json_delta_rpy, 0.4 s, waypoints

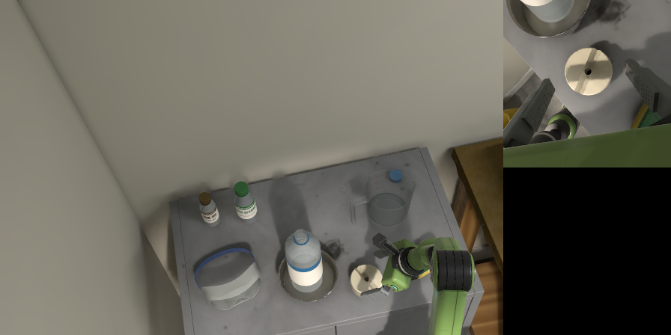R 305 46 67, 28 46 -84, 86 -52 0, 104. Camera -353 268 1605, 56 1 -83, -17 -98 -12

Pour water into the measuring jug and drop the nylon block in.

{"arm": {"position": {"x": 0.9, "y": 4.9, "z": -15.0}, "rotation": {"roll": 0.0, "pitch": 0.1, "yaw": 0.0}}}
